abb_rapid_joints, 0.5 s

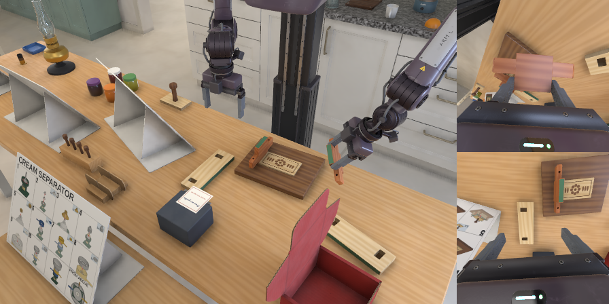R joints -3 2 -31 113 0 -110 30, 372 -46 1039, 0 0 -100, 0 100 0, 110. L joints 68 80 -121 103 -26 17 50, 312 297 945, 5 -56 -83, 85 46 -26, 69. Torso joints 945. Base. Camera 1160 473 1666, -64 -41 -65, -51 86 -4
T_ROB_R: MoveAbsJ [-2.8,1.8,-30.6,113.2,0.4,-109.8,30.3], vmax, fine, tool0;
T_ROB_R: g_MoveTo 110.0;
T_ROB_L: MoveAbsJ [68.4,80.2,-121.3,103.1,-25.8,17.5,50.0], vmax, fine, tool0;
T_ROB_L: g_MoveTo 69.2;
Set_torso [945.4];
Set_base [0.0,0.0,0.0];

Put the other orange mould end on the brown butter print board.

T_ROB_R: MoveAbsJ [-2.8,1.8,-30.7,113.2,0.4,-109.8,30.4], vmax, fine, tool0;
T_ROB_L: MoveAbsJ [51.8,65.2,-121.2,86.4,2.1,44.9,31.5], vmax, fine, tool0;
T_ROB_L: g_MoveTo 59.4;
Set_base [0.1,0.1,0.0];
